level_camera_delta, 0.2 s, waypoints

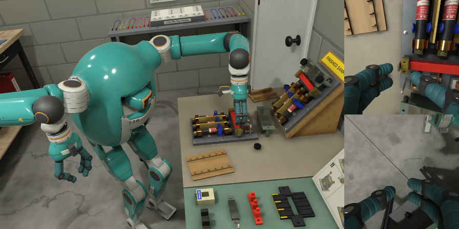R -345 599 565, 0 100 0, 63 0 78, 17, tips 0 -17 145, 12 16 146, -12 16 147. L 183 672 855, -1 98 -19, -1 19 98, 25, tips 0 22 145, 12 -20 147, -12 -20 147. Base. Camera 772, -6 59 81, 99 11 0

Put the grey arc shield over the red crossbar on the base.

R500501500500500500499t500501500i500499500m500499500 L559500477491500499500t500500500i500500500m500500500 B500500500
